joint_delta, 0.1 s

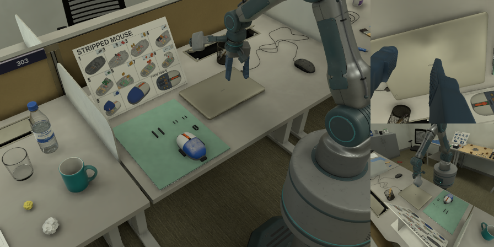R joints 0 26 108 3 42 28, 556 7 120, 5 3 -100, 49 87 5, 55. Torso joints 84. Base. Camera -306 831 981, 60 -41 -69, -59 -81 -3

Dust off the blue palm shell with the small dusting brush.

R539540416501535562500 B500500500
